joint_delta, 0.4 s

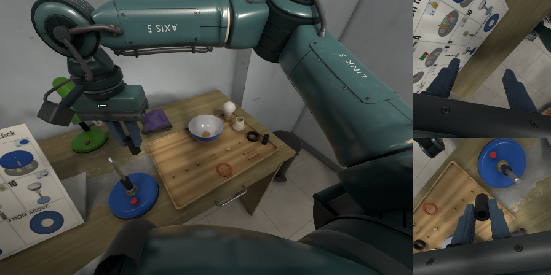R joints 109 9 -91 93 -71 91 106, 393 36 250, 0 -1 -100, 38 92 -1, 20. L joints 115 73 -88 108 105 -111 -20, 381 360 300, 1 0 -100, -85 -52 -1, 64. Torso joints 320. Base. Head -22 45. Camera 105 -30 501, 66 -26 -71, -37 -93 0

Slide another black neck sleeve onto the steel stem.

R515375515373513513503480
